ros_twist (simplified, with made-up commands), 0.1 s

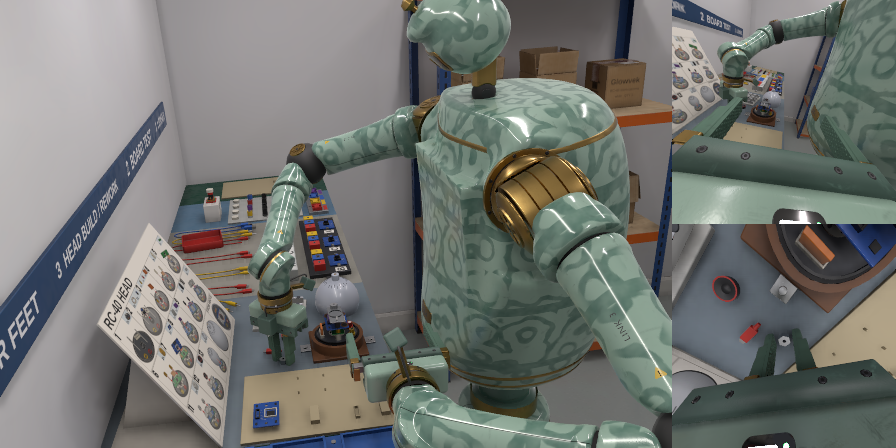R 417 -131 15, -1 -1 -100, -78 63 0, 24. L 243 144 208, 2 -100 -1, -100 -2 0, 110. Base. Camera 380 923 718, -8 -92 -37, -99 11 -7

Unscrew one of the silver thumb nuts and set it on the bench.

right_twist: {linear: {x: 0.003, y: 0.000, z: 0.036}, angular: {x: 0.00, y: 0.00, z: 0.00}}
right_gripper: {position: 0.024}
left_twist: {linear: {x: 0.000, y: 0.000, z: 0.000}, angular: {x: 0.00, y: 0.00, z: 0.00}}
left_gripper: {position: 0.110}
cmd_vel: {linear: {x: 0.000, y: 0.000}, angular: {z: 0.00}}
